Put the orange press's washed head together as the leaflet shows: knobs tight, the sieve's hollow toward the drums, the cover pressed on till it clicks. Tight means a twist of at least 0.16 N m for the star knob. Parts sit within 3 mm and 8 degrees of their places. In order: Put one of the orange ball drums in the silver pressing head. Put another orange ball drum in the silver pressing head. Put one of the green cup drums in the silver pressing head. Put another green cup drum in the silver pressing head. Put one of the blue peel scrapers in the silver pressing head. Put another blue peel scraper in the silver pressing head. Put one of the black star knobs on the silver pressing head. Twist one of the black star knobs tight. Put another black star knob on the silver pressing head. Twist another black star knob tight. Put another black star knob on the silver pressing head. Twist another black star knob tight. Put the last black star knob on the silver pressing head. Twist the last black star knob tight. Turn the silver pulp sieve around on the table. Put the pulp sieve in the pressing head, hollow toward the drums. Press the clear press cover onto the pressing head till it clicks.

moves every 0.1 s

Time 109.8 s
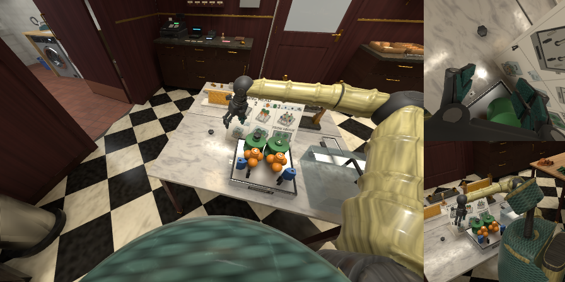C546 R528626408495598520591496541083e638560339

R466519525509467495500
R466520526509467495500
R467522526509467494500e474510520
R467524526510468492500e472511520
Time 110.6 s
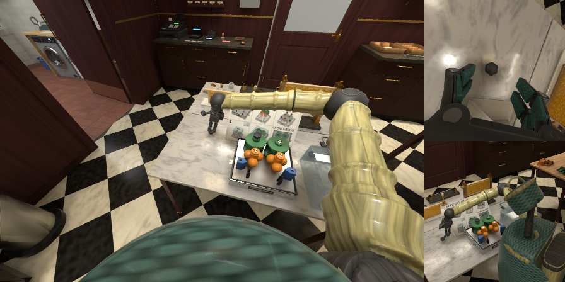C546 R501649429490593536519467592083e613566357

R489528508504489497500
R496518503503496499500
R500509500
hold
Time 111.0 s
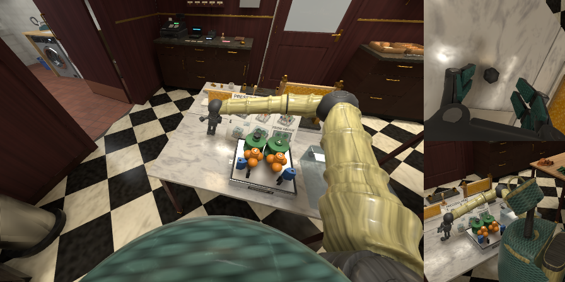C546 R499655431490592538512463592083e609570359

hold
hold
R500502502492500498477
R499505505485500496500e482504510
R497508507482500495500
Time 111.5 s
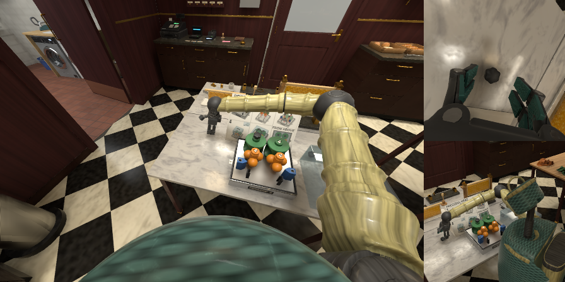C546 R499657432492596528511473596065e605571361

R497511506481500494500
R497513504483500495500
R498516503487500496500
R499516502492500497500
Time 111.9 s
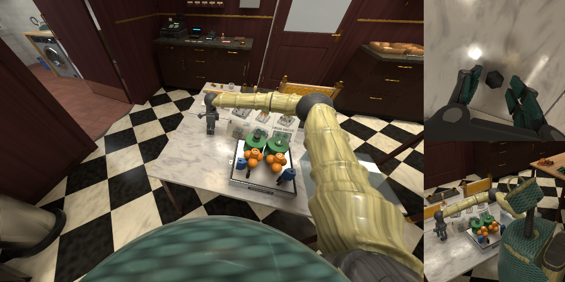C546 R498663434499600502510498599060e593575365

R500513501
R500507500
hold
hold
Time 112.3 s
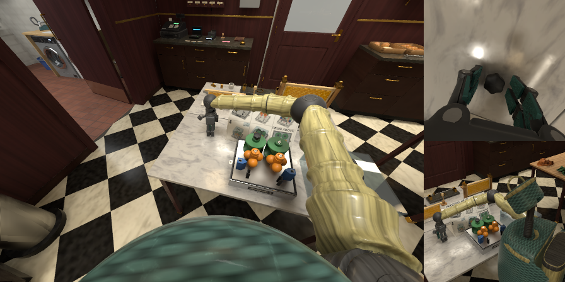C546 R498667434500600500510500599060e591577366

R500500500501500500460
R500500500500500500460
R500499500500500500460
R499500500500500500464
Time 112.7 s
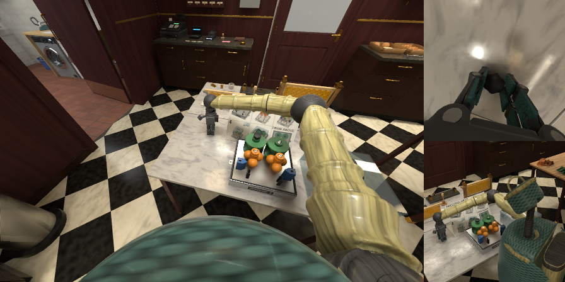C546 R498667434500600500510500599036e591577366

R500498499500499500500
R501485498500496500500
R503470496500490500500
R509460488500480500500
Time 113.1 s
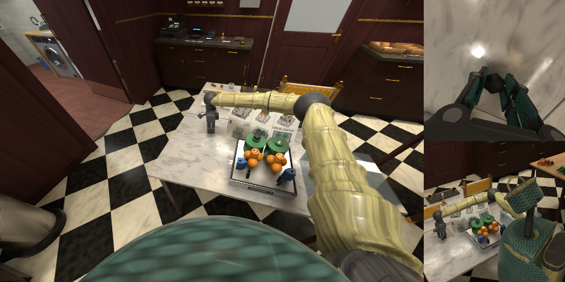C546 R499660433500600500503500600035e593573365

R515456479500471500500e529480489
R521461472499467500500
R525468468499465500500
R526474466499464500500
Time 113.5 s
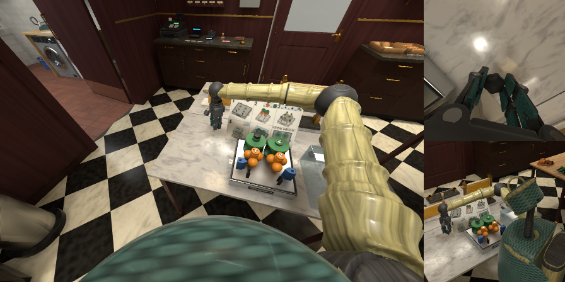C546 R507643422500600501456499590035e608564359

R527479463499465499500
R528481462499465499500
R529483462499464499500e537496477
R529483462499464499500
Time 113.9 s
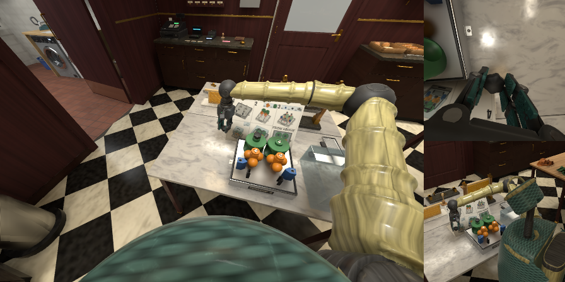C546 R520634406500600502416499554035e624560350

R529484461499464499500
R529483461499464499500
R529483461499465499500
R529484462499465499500e533500470
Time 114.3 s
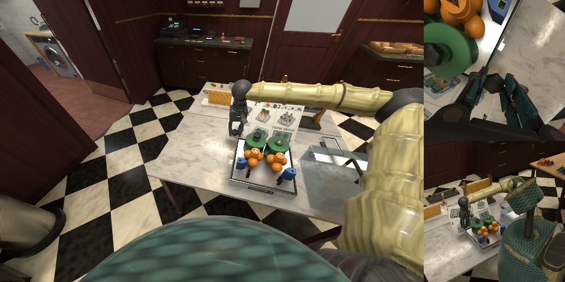C546 R532626389500600502400500502035e640557337

R529484462499464499500e533502468
R529485462499464499500e531502467
R528487461499465499500
R526491464499467499500
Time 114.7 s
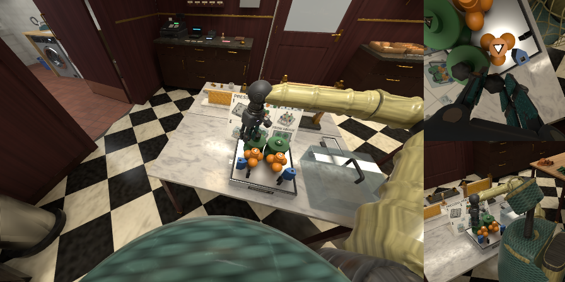C546 R545620372500600502413501451035e654558322

R524495468499470499500
R517501477498479499500
R510507486499487500500
R504507494499493500500
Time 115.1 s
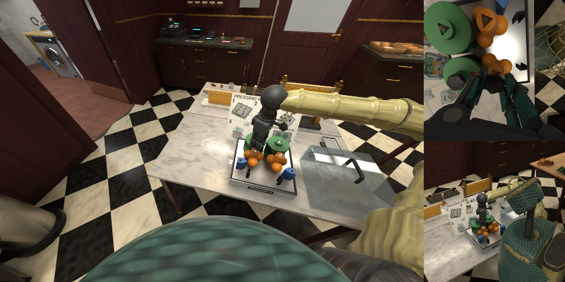C546 R553620361499600501435501424035e662560312

hold
R500500499
hold
hold
